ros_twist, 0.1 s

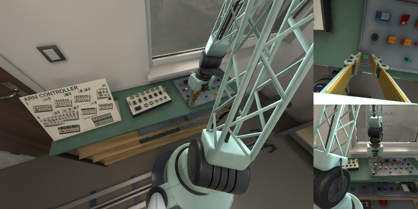R 423 -216 861, 0 0 -100, 5 -100 0, 33. Base. Camera 49 187 1495, 55 -18 -82, -31 -95 0

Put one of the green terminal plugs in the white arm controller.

twist: {linear: {x: 0.003, y: 0.000, z: -0.012}, angular: {x: 0.00, y: 0.00, z: 0.00}}
gripper: {position: 0.010}
cmd_vel: {linear: {x: 0.000, y: 0.000}, angular: {z: 0.00}}
